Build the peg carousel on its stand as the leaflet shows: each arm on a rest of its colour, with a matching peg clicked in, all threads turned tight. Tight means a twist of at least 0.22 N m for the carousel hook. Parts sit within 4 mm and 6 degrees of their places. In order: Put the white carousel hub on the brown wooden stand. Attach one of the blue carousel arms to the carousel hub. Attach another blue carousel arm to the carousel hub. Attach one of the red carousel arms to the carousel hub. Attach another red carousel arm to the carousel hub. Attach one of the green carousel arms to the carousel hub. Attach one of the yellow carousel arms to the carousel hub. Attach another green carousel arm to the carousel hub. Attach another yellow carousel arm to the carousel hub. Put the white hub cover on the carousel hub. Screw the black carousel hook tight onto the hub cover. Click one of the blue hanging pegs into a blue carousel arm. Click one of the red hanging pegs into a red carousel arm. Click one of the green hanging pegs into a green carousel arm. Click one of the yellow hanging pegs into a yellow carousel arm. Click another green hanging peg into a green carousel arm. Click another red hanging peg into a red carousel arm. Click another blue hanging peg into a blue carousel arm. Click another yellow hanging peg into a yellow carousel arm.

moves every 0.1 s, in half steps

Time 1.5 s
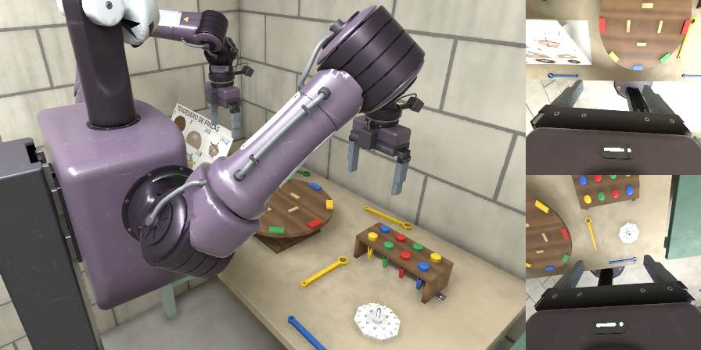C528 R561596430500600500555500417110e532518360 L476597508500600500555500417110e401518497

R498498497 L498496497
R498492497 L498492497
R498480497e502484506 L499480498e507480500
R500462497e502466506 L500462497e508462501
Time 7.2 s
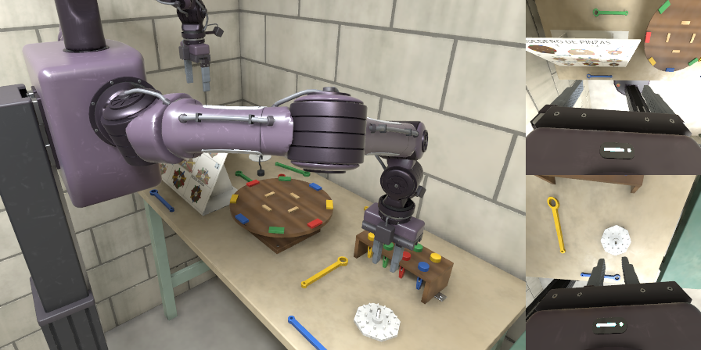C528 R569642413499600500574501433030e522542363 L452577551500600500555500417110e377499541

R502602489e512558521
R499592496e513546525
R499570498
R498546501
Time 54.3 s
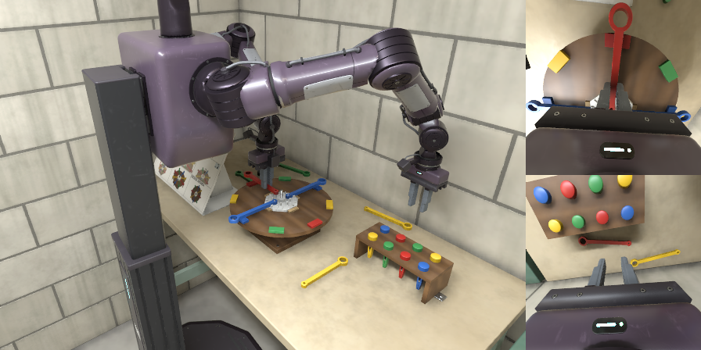C528 R610645479500600500445500583028e561533435 L505650519500600500579500561011e482547580

L497500502
L497504502
L497506502
L496506501
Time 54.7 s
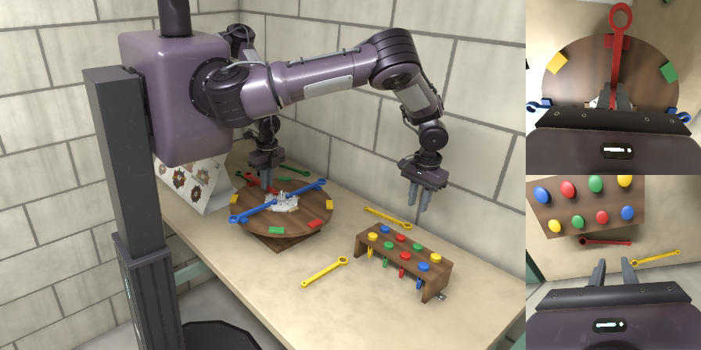C528 R610645479500600500445500583028e561533435 L505651520500600500579500561011e482548580

L497510500
L497512500
L497508500
hold
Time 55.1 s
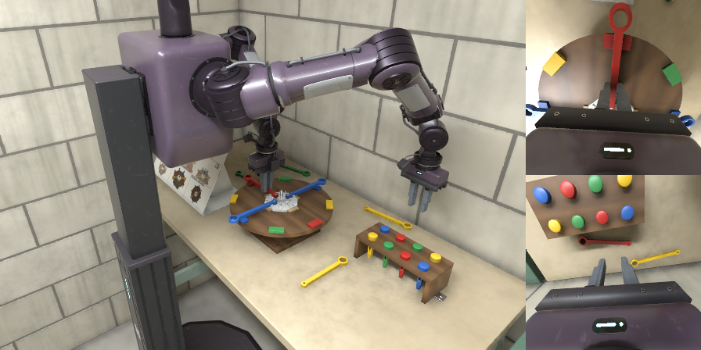C528 R610645479500600500445500583028e561533435 L505653519500600500579500561011e483549580

hold
R497508502500480500500e504516509 L497500500499502498517
R495522503500456500500e507530507
R493538505500432500500e509546506
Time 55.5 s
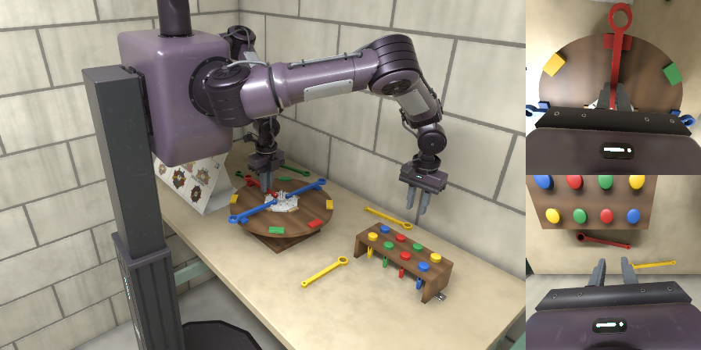C528 R610648479500600500427500569028e562536435 L505653519500600500580500561011e483549580

R493548507500412500500e509556506 L498500501
R492554506499400498500e507562507
R492556506500396497500e502560510
R492552506500400500500e501558516
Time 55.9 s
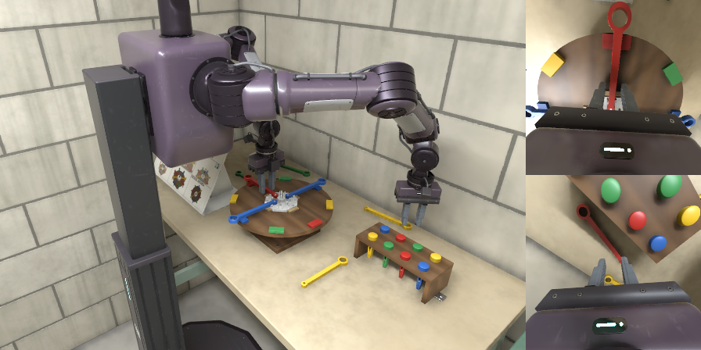C528 R609661481500600500400500501028e563548436 L505654519500600500580500560028e482549580

R493546507500410500500e498554518 L496492501
R493538505500434500500e496546515 L497476502
R494528502500458500500e496536512 L500458507
R496512501502480499500 L509452530
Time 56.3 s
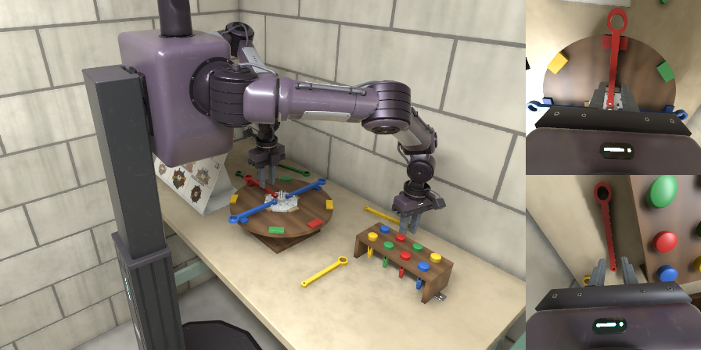C528 R608670481499600500409499458028e563557438 L506648521500600500580500560028e481546581

R497502502 L519460558
L528482585
L532506605
L522518612
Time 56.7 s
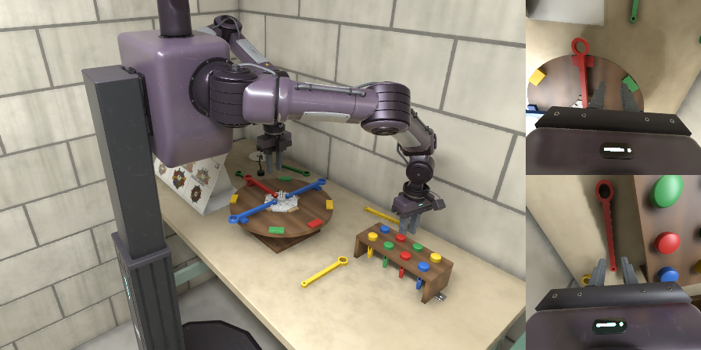C528 R608670482500600500410500457028e563558437 L512646540500600500580500560028e471542590

L502522611
L474522606e438498536
L451524600
L437530591
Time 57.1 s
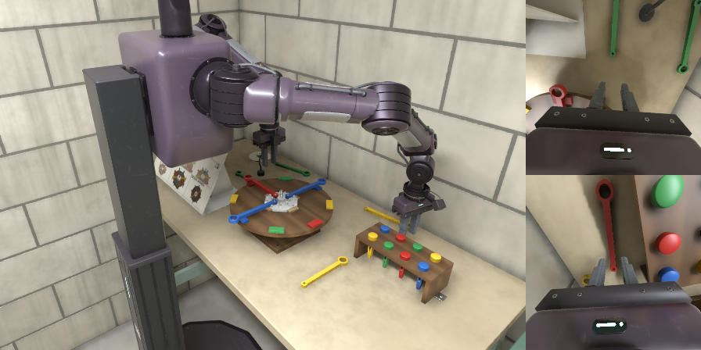C528 R608670482500600500410500457028e563558437 L506652563500600500580500560028e457542599

L431540580e418534533
L443556562e434558524
Re500506510 L459570543e461560510
R499498498 L479562522
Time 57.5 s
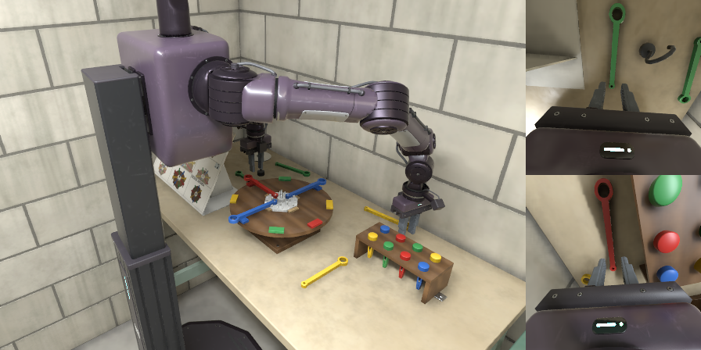C528 R608670482500600500410500457028e563558437 L495665576500600499580500560028e442552604

L491544509
L497522500
hold
hold
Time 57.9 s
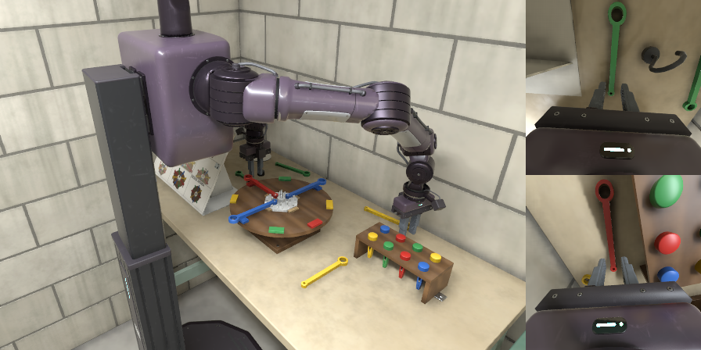C528 R608670482500600500409500457028e563558437 L495670576500600500580500560028e442555604

hold
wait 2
L499498498
L500498497
hold
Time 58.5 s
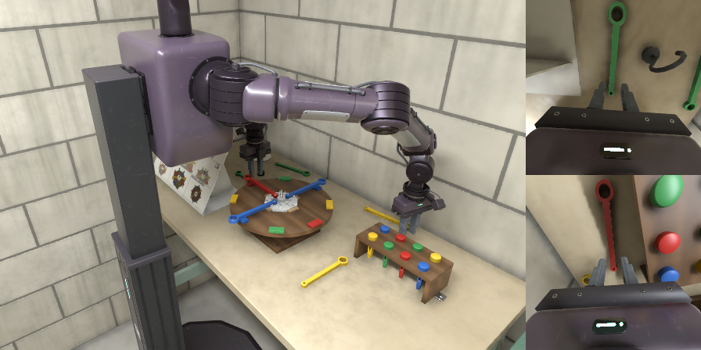C528 R608670482500600500409500457028e563558437 L495670576500600500580500560028e442555604

hold
hold
R497512500500498500500
R500528500
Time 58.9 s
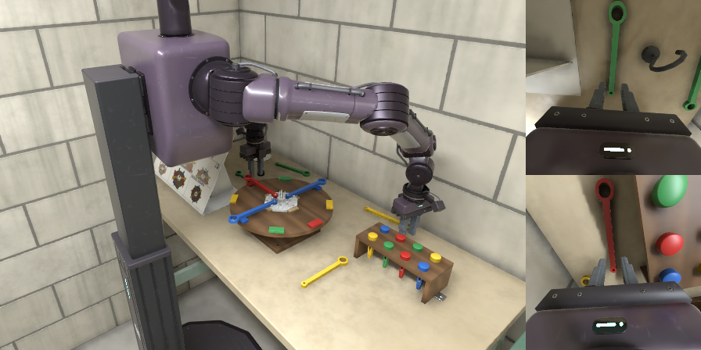C528 R608672482500600500410500457028e563558438 L495670576500600500580500560028e442555604

R501536502499498498500
R501534502499498498500
R498526501
R497516500500500500500
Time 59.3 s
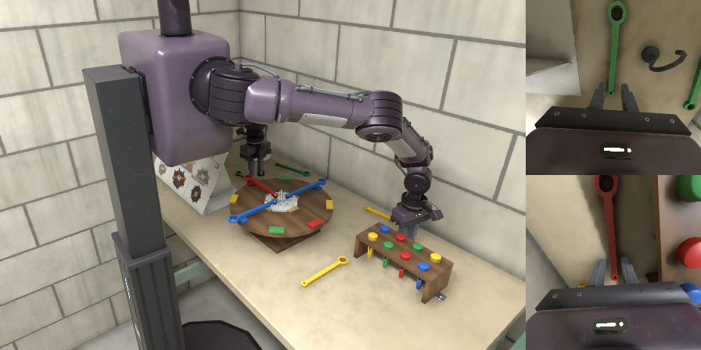C528 R609679482500600500410500456028e562564442 L495670576500600500580500560028e442555604

R496506498
hold
hold
R499496498500500500472
hold
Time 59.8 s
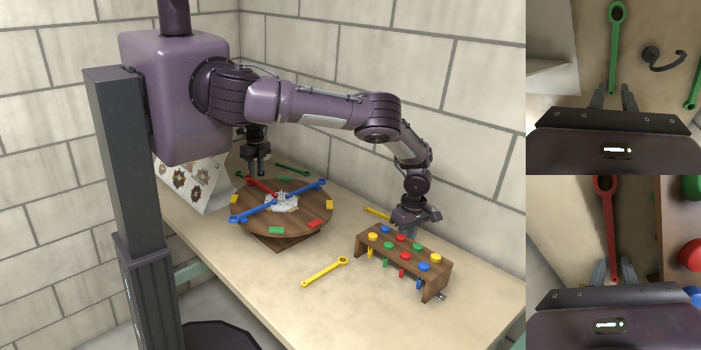C528 R609680482500600500410500456028e562565443 L495670576500600500580500560028e442555604

R496498498
hold
hold
hold
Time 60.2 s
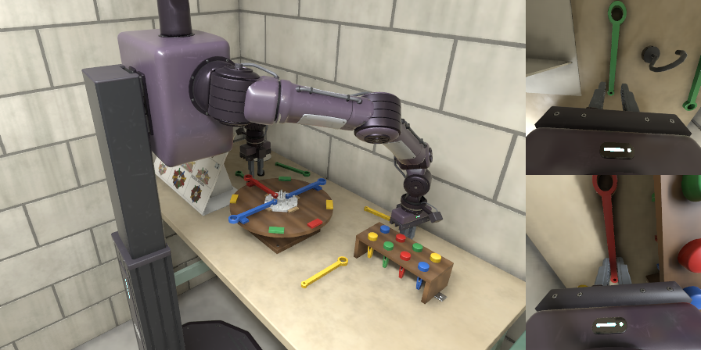C528 R609680482500600500410500456011e562565443 L495670576500600500580500560028e442555604

hold
hold
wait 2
R497472500
R494442499
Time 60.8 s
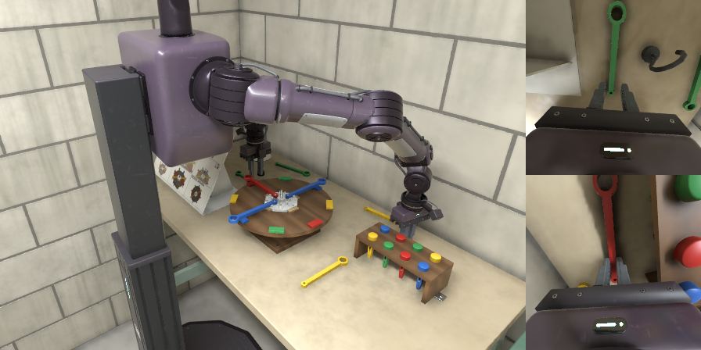C528 R609677483500600500410500456011e562563442 L495670576500600500580500560028e442555604

R484412499
R470394502500498500500
R447390505500496500500
R424402507498494501500
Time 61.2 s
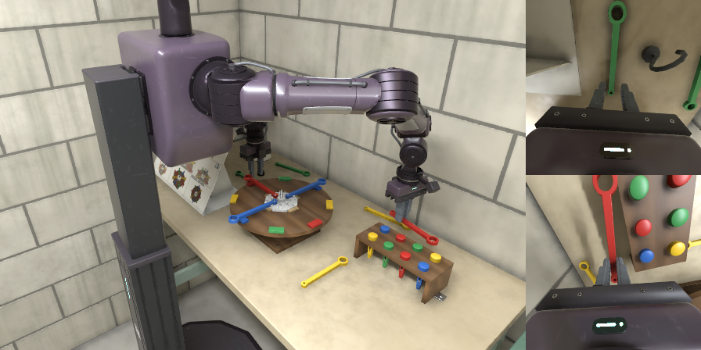C528 R600655483501600500411501454011e563550431 L495670576500600500580500560028e442555604

R401424508500494503500
R384446513500492503500
R375470514498492501500
R371484515498492501500
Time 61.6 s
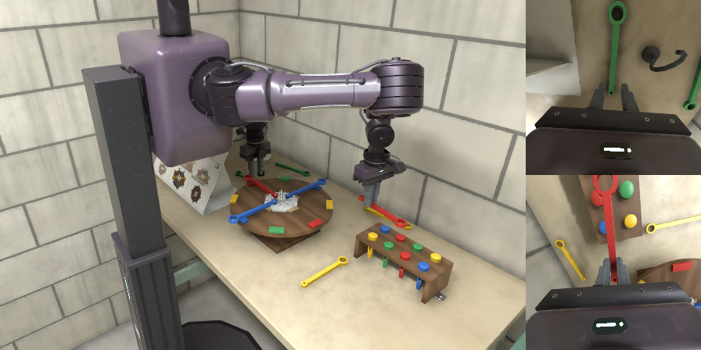C528 R576646486501600499414500449011e562544422 L495670576500600500580500560028e442555604

R371492515501492502500
R371494515501492502500e503498518
R370496513500490500500
R373496514500490500500
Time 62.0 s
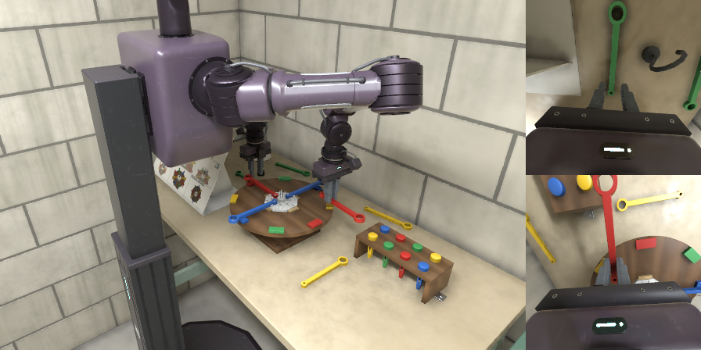C528 R548645490501600500418501443011e562543424 L495670576500600500580500560028e442555604

R379500512498492501500
R390504511500494503500
R418510509501494502500
R447514505
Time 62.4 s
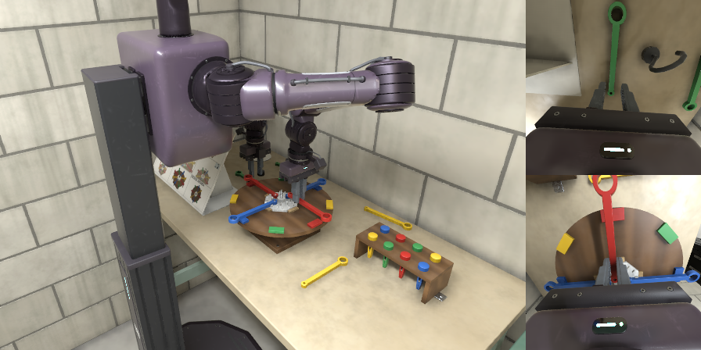C528 R527647492500600500420500439011e563546435 L495670576500600500580500560028e442555604

R474514501500498500500
R490512497
R499508498
R500504497
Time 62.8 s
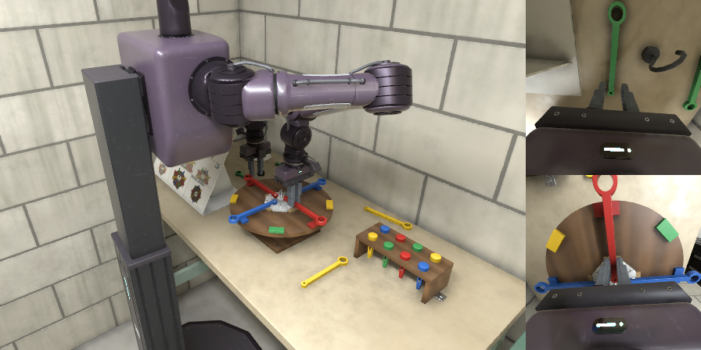C528 R525650492500600500421500439011e563548439 L495670576500600500580500560028e442555604

hold
R499500498
hold
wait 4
R500498497
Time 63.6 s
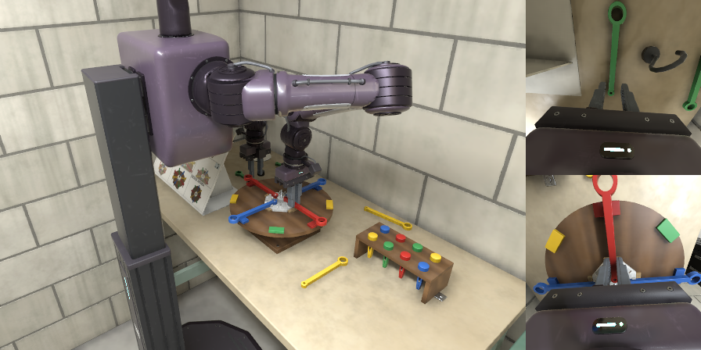C528 R525650492500600500421500439011e564549439 L495670576500600500580500560028e442555604

hold
R499496496
hold
hold
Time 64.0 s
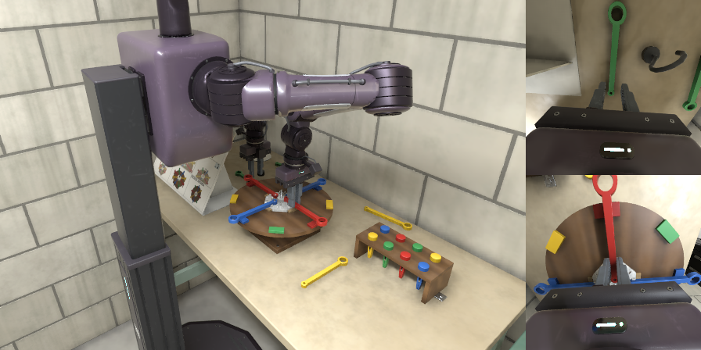C528 R525650492500600500421500439011e563549438 L495670576500600500580500560028e442555604

R499498498
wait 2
R500500500
R501504502
R501506502
R500508500
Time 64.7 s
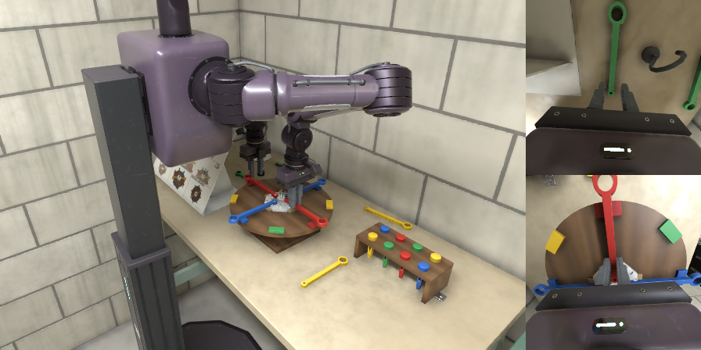C528 R526651493500600500421500439011e564549439 L495670576500600500580500560028e442555604

R499510498
R498512497
R499508498
hold
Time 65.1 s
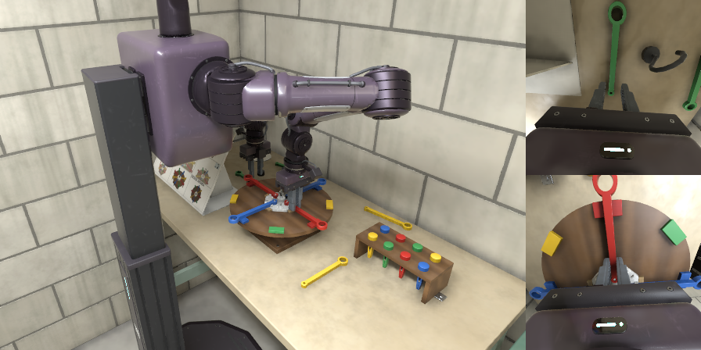C528 R526653493500600500421500439011e564551439 L495670576500600500580500560028e442555604

hold
hold
R499502498501500502517 L496512498
L495528496
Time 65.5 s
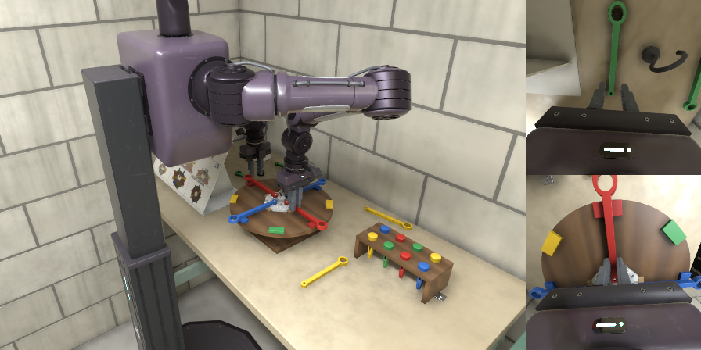C528 R526653493500600500421500439011e564551439 L495671576500600500580500560028e443556604

L496536498
L496534498503498500500
L497526500
L498516497500500500500
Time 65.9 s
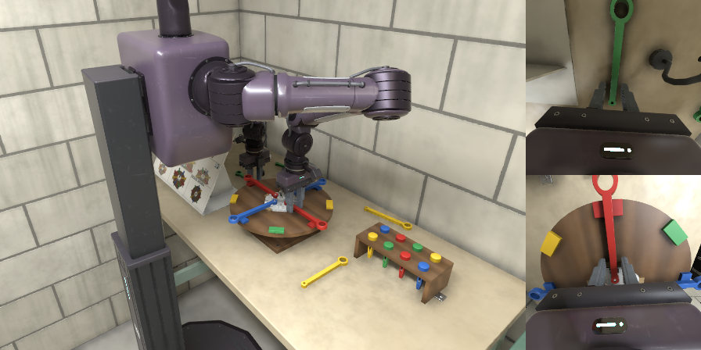C528 R526654493500600500421500439028e564551439 L494679576500600501579500561028e445560603

hold
hold
R499496498 L499496498500500500472
L500498500
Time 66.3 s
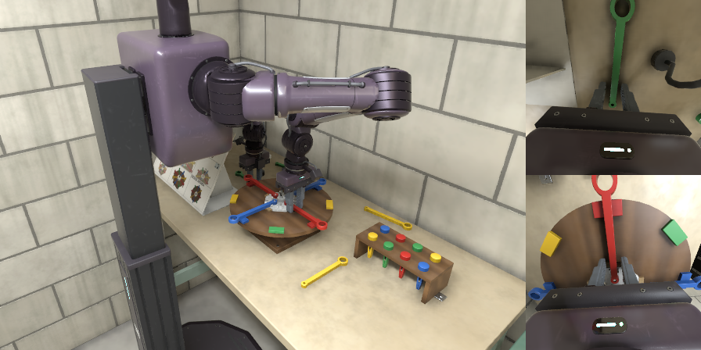C528 R526654493500600500421500439028e564551439 L494680576500600500579500561028e445561602

hold
L499498498
hold
hold
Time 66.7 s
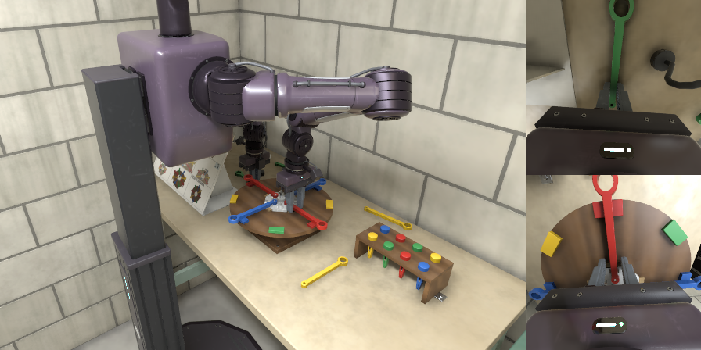C528 R526654493499600500421500439028e564551439 L494680576500600500579500561011e445561602

hold
hold
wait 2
R499474498500502500500
R499450496500510500500e498470494
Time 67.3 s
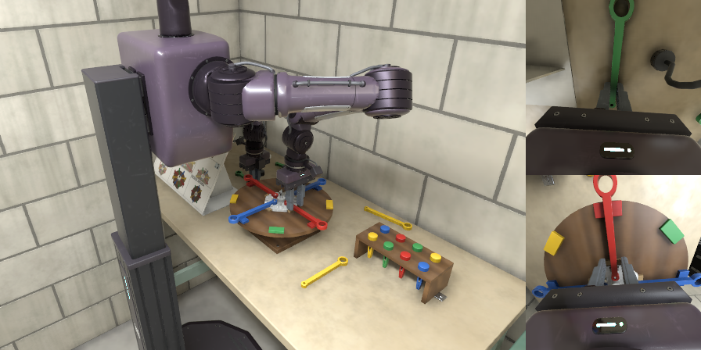C528 R526650493499600500420500440028e564550438 L494680576499600500579500561011e445561602

R501444487500536500500e498470480
R504452475499562498500e499482467 L499494498
R507466468500588500500e498490455 L499476496
R508482463500604500500 L500454493500502500500
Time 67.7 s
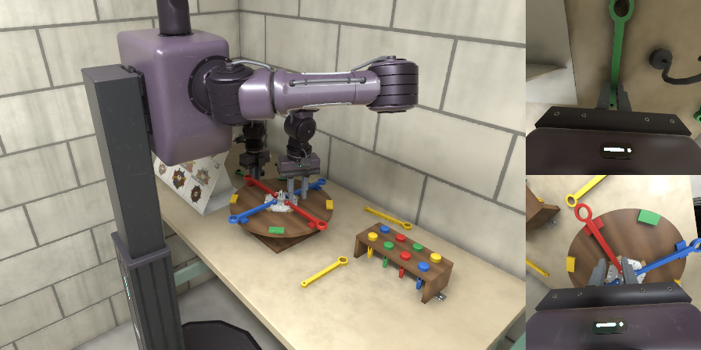C528 R527642487500600500401500489028e563545431 L494677576500600500579500561011e445560603

R510492461500610500500 L504430485500506500500
R508496463500612500500 L511412470500510500500
R510500461500614500500 L522408451500518500500
R510504461500614500500e489510456 L528416432500528500500
